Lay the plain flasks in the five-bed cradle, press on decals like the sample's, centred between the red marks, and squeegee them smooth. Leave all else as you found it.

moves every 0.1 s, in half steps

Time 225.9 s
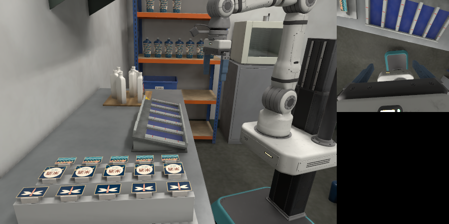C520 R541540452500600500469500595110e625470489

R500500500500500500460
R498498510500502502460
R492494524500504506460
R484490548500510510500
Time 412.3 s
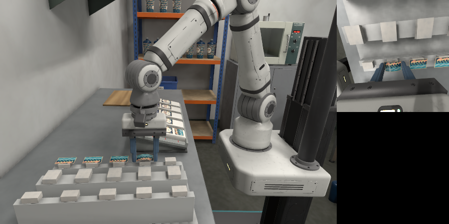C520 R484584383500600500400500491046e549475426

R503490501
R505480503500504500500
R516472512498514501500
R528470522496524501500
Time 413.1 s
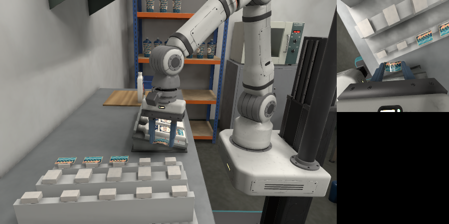C520 R497576393495600497404496528046e565468438

R567486552495558504500
R562486556495558504500
R547492562495556504500
R529498570494556506500
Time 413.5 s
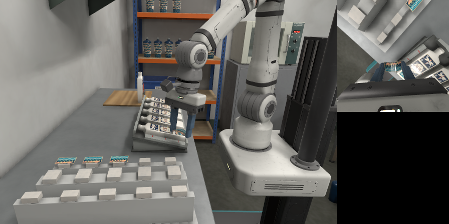C520 R510574405490599495425495566046e582465449

R510502577494556506500
R500506584495556504500
R492510587495556504500
R492510587495556504500
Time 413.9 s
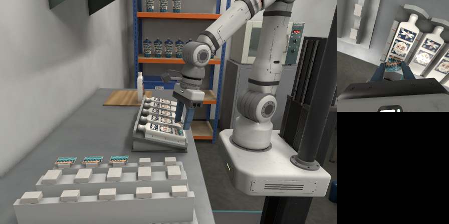C520 R511575422484599496459497591046e591465454

R494508584496554506500
R492508578497550505500
R492506561497538503500
R494504540499526503500
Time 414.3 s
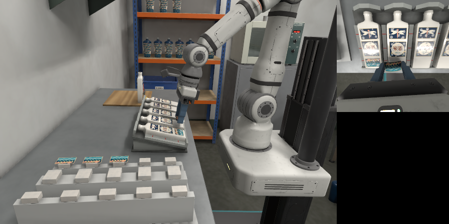C520 R510577439480598498493500600046e596466454

R498502520
hold
hold
R498500501500500500500
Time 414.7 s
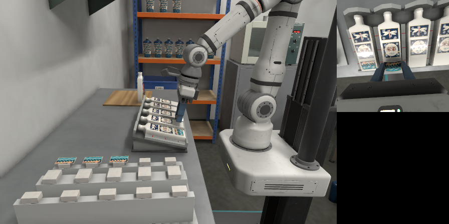C520 R510577441479598500499500600046e596466454

hold
hold
hold
R499504498
R499510498
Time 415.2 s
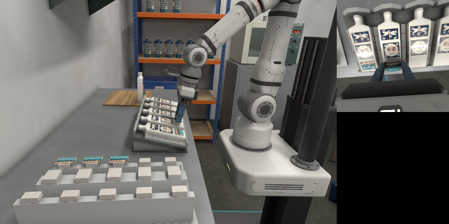C520 R510578441479598500499500600046e596466453

R497514499
R497514499
R497512499
R497508499502500499511
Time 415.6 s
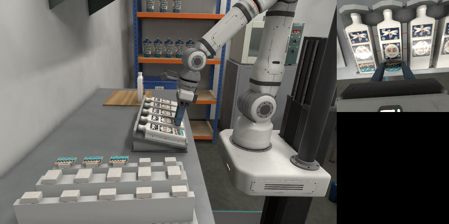C520 R509580441479598500499500600046e593465453

R500504500
hold
hold
hold
hold
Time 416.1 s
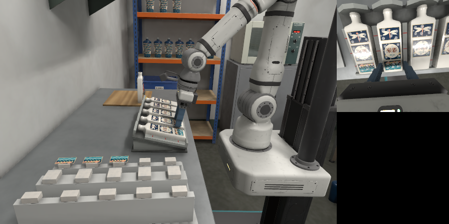C520 R509581441479598500499499600057e592465453

R502490499500498500500
R503482495500496500500
R501474479500488500500
R497472457501476497500
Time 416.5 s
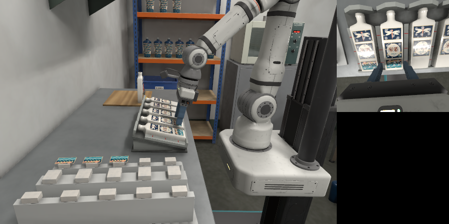C520 R510577439480598500495499600057e595466454

R489476434503462497500
R485484414504450494500
R484488404506444494500
R483490402506444494500
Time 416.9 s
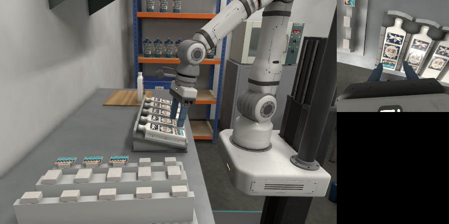C520 R507573422484599497461496592057e588465453

R481492403504444494500
R476492407504442494500
R462496416504442494500
R449502426504442494500
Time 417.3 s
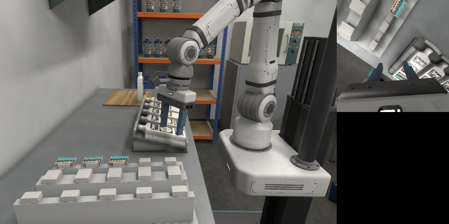C520 R501571402489599496427495568057e575466445

R434510439504442494500
R423512449504442494500
R416514454504444494500
R416514454505444496500
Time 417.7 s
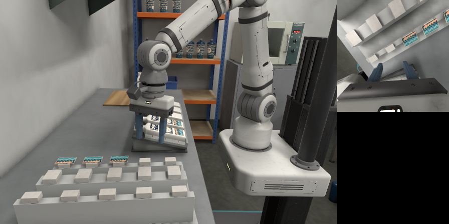C520 R485574391496600497405497531057e557471434

R419514457505446496500
R426512461505450496500
R442510470503462497500
R462506481502474499500
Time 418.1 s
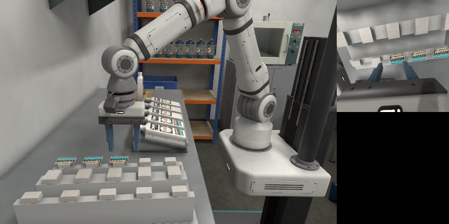C520 R471576383500600500400500498057e542479425

R482500491500488500500
hold
hold
hold
hold
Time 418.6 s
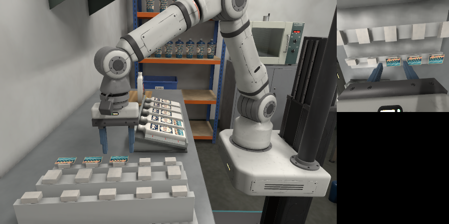C520 R467576381500600500401500490057e539480424

R500506500500500500495
R501514502
R501522504500502500500
R499524504
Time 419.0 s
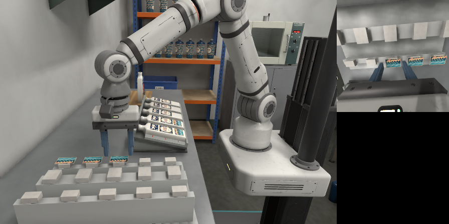C520 R467579381500600500400500490052e539481424

R499522503
R500520500
R502514499
R500508500500500500494
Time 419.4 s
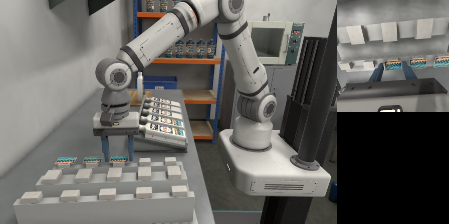C520 R467583382500600500400500491052e537482423

R500506500
hold
hold
R500502500
hold
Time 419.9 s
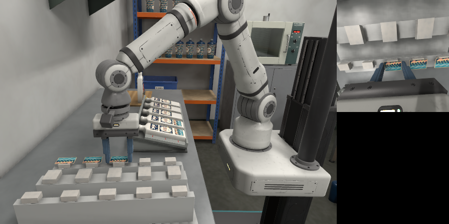C520 R467584382500600500400500491048e537482423

hold
R500500500
hold
hold
R500502500500500500494
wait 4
R500500500500502500509
hold
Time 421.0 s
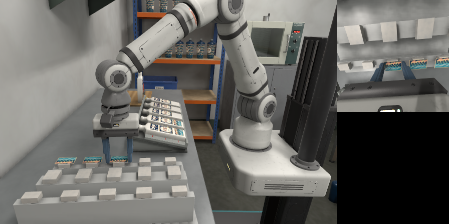C520 R467584382500600500400500491047e537482423

hold
R500500500500500500500
hold
hold
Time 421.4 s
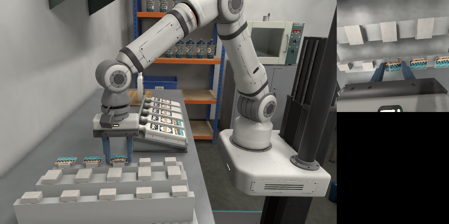C520 R467584382500600500400500491046e537482423

hold
hold
R503490501
R505482503500502500500
R514472512499510503500
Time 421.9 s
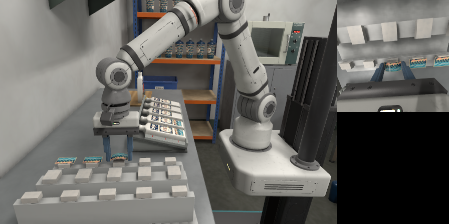C520 R467582382500600500400500491046e538481423

R529468524499520503500
R549466541497532503500
R566470554495542504500
R575472564495548504500
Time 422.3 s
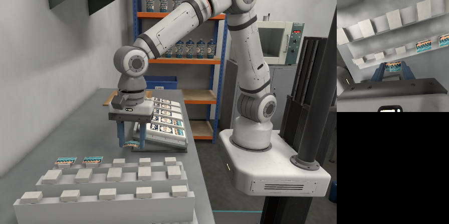C520 R477576390497600498401497514046e550474431

R580472567495550504500
R581474568495552504500
R580476571495552504500
R570482574496552506500
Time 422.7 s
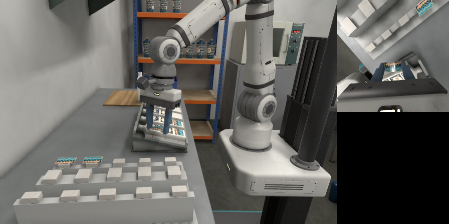C520 R494570405492600495414496550046e570466444

R559488578495552504500
R545498586497550503500
R530508593497550503500
R519514599495550504500
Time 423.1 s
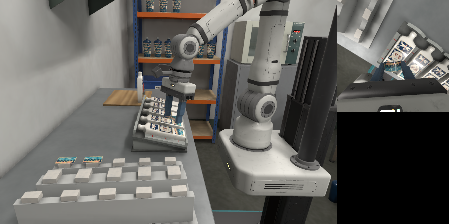C520 R505570423487599496439495579046e587465452

R512518603495550504500
R511520606497550505500
R510520604497550505500
R511518599497548503500
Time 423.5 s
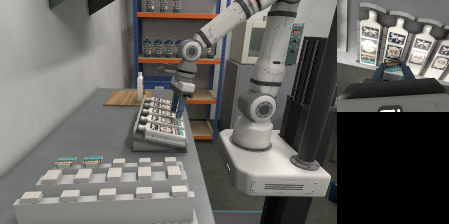C520 R508574445482598497473498596046e595466452

R508516590497544503500
R505512568499532503500
R504508545499520503500
R501502523501510502500
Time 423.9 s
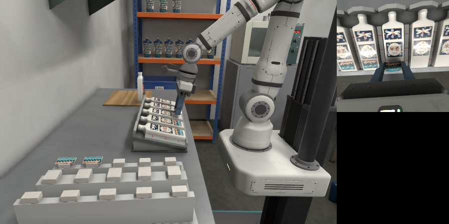C520 R510577459479598499497500600046e596466450

R499500509
hold
hold
R500500500
hold
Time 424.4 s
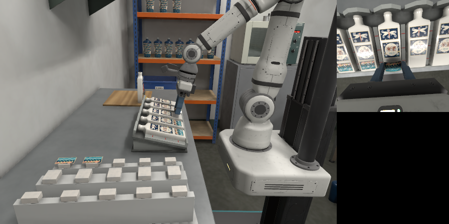C520 R510577461479598500499500600046e596466450

R499504498
R497510499
R496514499
R497514499499500498500
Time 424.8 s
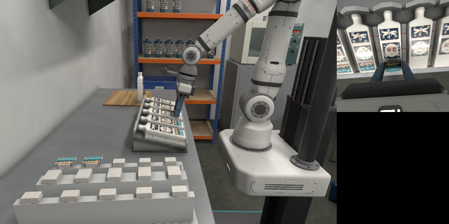C520 R509579460479598500499500600046e594466450

R497512499
R497508499500500500511
hold
hold
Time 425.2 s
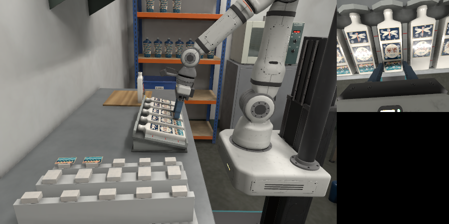C520 R509581460480598500499500600057e592465451

hold
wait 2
R502492499
R503482495500496500500
R498472475500488500500
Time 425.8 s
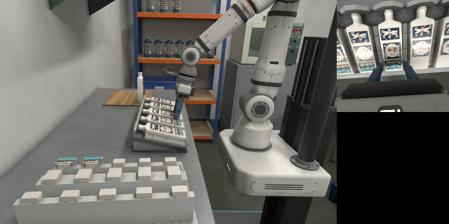C520 R509579460480598500498500600057e594466450

R489468453501478497500
R478470425503466497500
R471474402505456496500
R466478389504450494500
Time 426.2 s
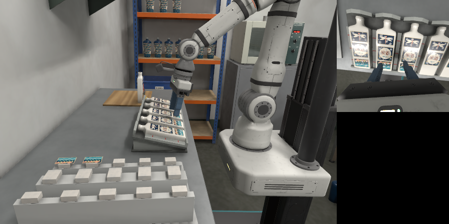C520 R505573445482598498474497597057e594466452

R465480385504446494500
R464480383504446494500
R463480386504446494500
R455486393503446495500
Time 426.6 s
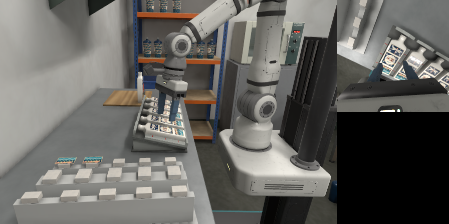C520 R497568421487599497439495579057e581465450

R445494402503448495500
R433506415503450495500
R419516425505450496500
R411520434505450496500
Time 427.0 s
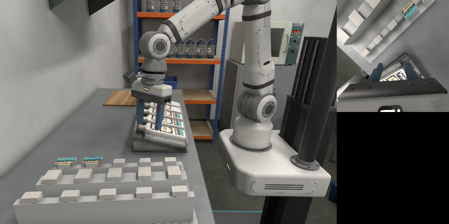C520 R483568402493600497414496550057e562469440

R411522438503450495500
R411522438503452495500
R409522441503452497500
R415522444503454497500
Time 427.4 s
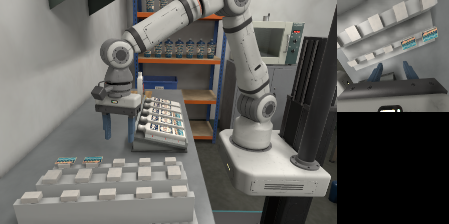C520 R464573389498600498401498516057e541478428

R423520449503458497500
R441516460504468499500
R460510475502478499500
R481502487
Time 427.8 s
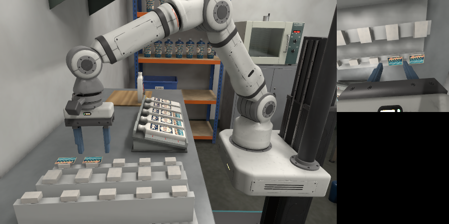C520 R450576380501600501400501490057e528489421

hold
hold
hold
R501506502501500502495
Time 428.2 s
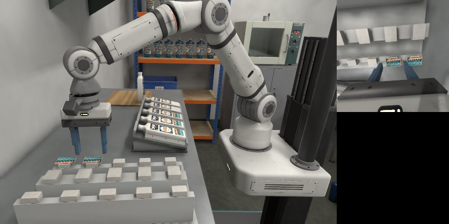C520 R450576380500600500401500490057e527489420

R501512502
R501520504500502500500
R499524504
R499524503498502501500
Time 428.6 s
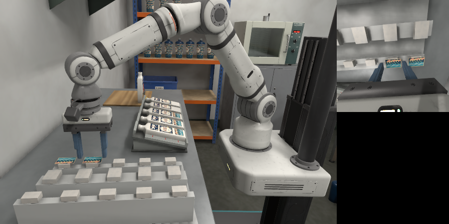C520 R450580380500600501400500490052e526490420

R500518500
R501512502
R501508502500500500494
R500506500
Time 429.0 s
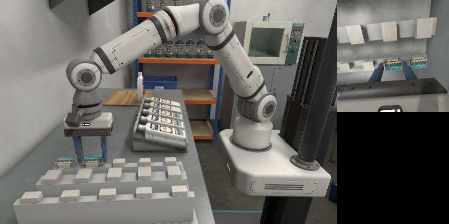C520 R449583380500600500400500491052e526491420

hold
R502502499
hold
hold
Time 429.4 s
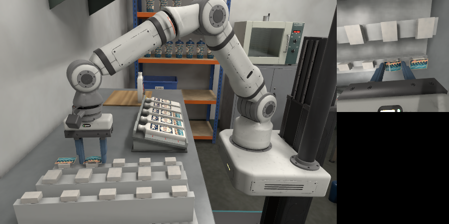C520 R450584380499600500400499491046e526491420

R500498500
hold
R500496500
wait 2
R500500500
hold
R500498500
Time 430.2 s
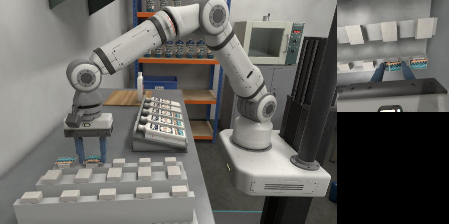C520 R449584380499600500400499491046e526491420

R501490502
R504482505500502500500
R513470521500510500500
R524460541499520503500
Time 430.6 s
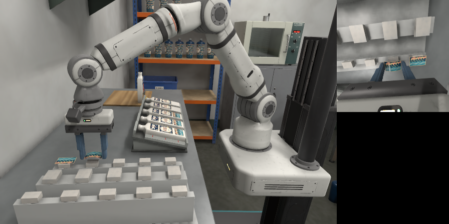C520 R451580382499600500400499494046e528488421

R538456566497530503500
R550460585497540503500
R558462595495546504500
R559462597495546504500
